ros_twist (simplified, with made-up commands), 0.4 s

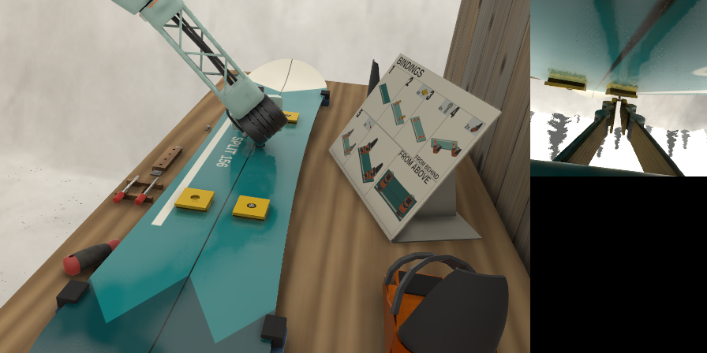R 521 -877 40, 95 23 -23, -23 97 0, 9. Base. Camera -772 -1078 483, 88 10 -46, 14 -99 7

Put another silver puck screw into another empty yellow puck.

twist: {linear: {x: -0.001, y: 0.001, z: 0.035}, angular: {x: 0.00, y: 0.00, z: 0.00}}
gripper: {position: 0.000}
cmd_vel: {linear: {x: 0.000, y: 0.000}, angular: {z: 0.000}}
